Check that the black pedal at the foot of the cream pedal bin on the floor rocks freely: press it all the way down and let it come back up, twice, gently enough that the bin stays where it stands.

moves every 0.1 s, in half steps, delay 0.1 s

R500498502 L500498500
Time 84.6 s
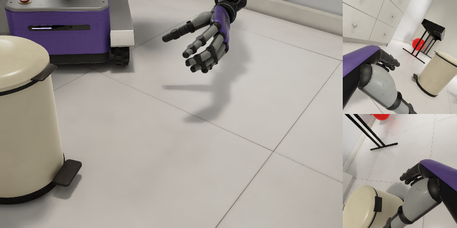C537 R336602462587546483461542418168t526482716i537682718m507683719r478684713l451681680e247582618 L514647543416539462465514593168t526518716i537318718m507317719r478316713l451319680e559559700

Lt512493502i500494498m500498500
Lt564454501i503474488m500484498r499493498l499499499
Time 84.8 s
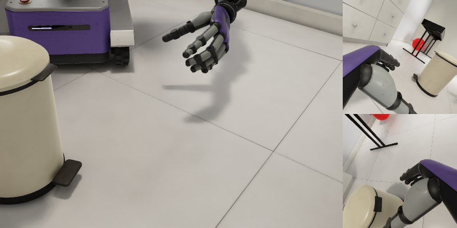C537 R336602463587546483461542418168t526482716i537682718m507683719r478684713l451681680e247582618 L514647543416539462465514593168t529517717i537316718m507317719r478316713l451319680e559559700

Lt600402476i507449469m500460492r498479493l495492495
Lt585360441i509442458m501440479r494449474l489482488
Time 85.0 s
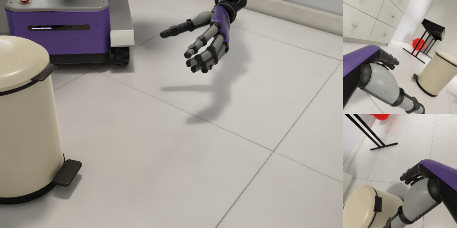C537 R336602463587546483461542418168t526482716i537682718m507683719r478684713l451681680e247582618 L514647543416539462465514593151t594473716i540294708m507297717r477307710l450320681e558559700

L500498502t515353419i506460467m501438465r493450471l482468473
Lt467397438m501467477r494460470l484473474
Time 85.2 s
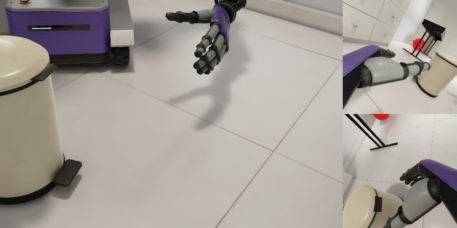C537 R336602463587546483461542418168t526482716i537682718m507683719r478684713l451681680e247582618 L514647543416539462464514592069t629347645i545259682m508244691r471261685l437298664e558559700

Lt467455474i501491491m500482483r497484486l491485484
Lt485490496i499496496m500495495
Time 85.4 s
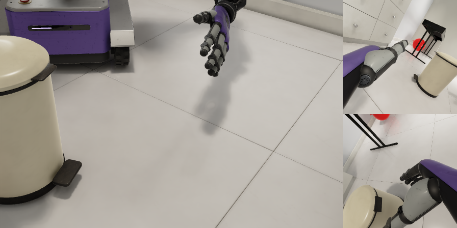C537 R336602463587546483461542418168t526482716i537682718m507683719r478684713l451681680e247582618 L514647543416539462464514592049t605323633i545258680m508239686r470251676l433291657e558559700

Lt498515512i489536527m498537525r501520516l499501500
Lt488538521i483599548m499633530r504589535l503539522
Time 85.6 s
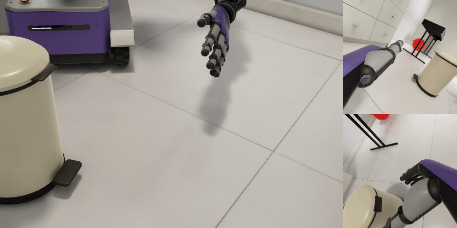C537 R336602463587546483461542418168t526482716i537682718m507683719r478684713l451681680e247582618 L514647543416539463465514593034t601331642i538279699m507261703r470265687l432295661e559559700

Lt469562518i488640536m502676468r510658496l518609513
Lt448575499i496607509m504629422r511646426l527631460
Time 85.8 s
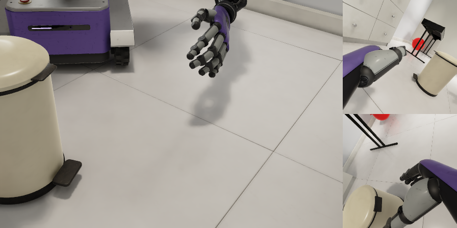C537 R336602463587546483461542418168t526482716i537682718m507683719r478684713l451681680e247582618 L514647544415539464466513593000t587360655i528353725m507374707r475352708l440344683e560558699

Lt451561487i501554496m503550431r508579414l521588424
Lt470533488l513527439
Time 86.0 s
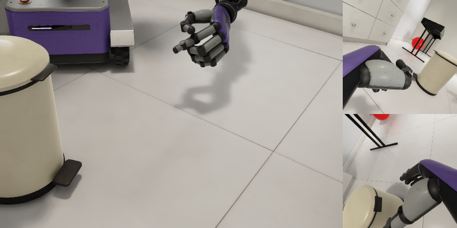C537 R336602463587546483461542418168t526482716i537682718m507683719r478684713l451681680e247582618 L514647544416540463466513593000t554408650i529409720m510421642r482429633l457431629e560558699

Lt485509491i500506498m501501495r501502488l504502477
Lt494504496i500505499m501501496r500499492l501500494
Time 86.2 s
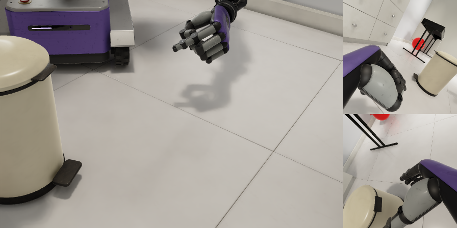C537 R337602463587546483461542418168t526482716i537682718m507683719r478684713l451681680e247582618 L514647543416539463465514593000t540418642i529408720m510424638r483431622l461433607e559559700

L491498488496500498500t497505498i500503499m500501496
L478500467494502492500t498504499i500503499m500501496r500499496
